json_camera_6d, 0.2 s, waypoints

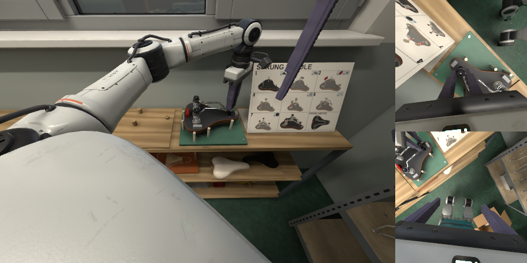R 194 -33 185, 0 69 73, 75 48 -46, 128. L 147 -117 580, -1 69 72, -62 57 -54, 30. Base. Camera 464, 0 -69 -73
{"right": {"position": [0.194, -0.033, 0.185], "rotation": [0.666, -0.542, 0.513, 0.746, 0.484, -0.458], "gripper": 0.128}, "left": {"position": [0.147, -0.117, 0.580], "rotation": [0.785, 0.452, -0.424, -0.620, 0.565, -0.544], "gripper": 0.030}, "base": [0.000, 0.000, 0.000]}

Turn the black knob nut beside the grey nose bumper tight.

{"right": {"position": [0.194, -0.033, 0.185], "rotation": [0.666, -0.541, 0.513, 0.746, 0.484, -0.458], "gripper": 0.128}, "left": {"position": [0.148, -0.117, 0.580], "rotation": [0.982, 0.141, -0.128, -0.190, 0.711, -0.677], "gripper": 0.030}, "base": [0.000, 0.000, 0.000]}
